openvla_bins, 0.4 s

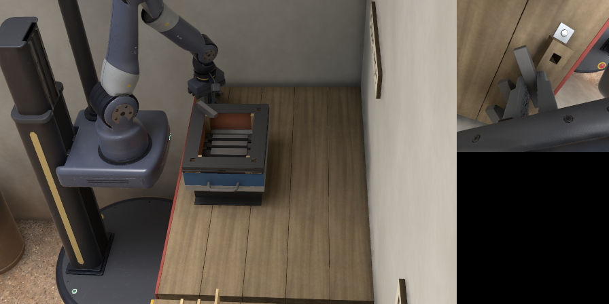R -62 -145 2182, 6 70 71, -77 48 -42, 14. Base. Camera 1465, -8 -71 -69

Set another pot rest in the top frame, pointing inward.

123 103 73 126 110 110 0 128 128 128
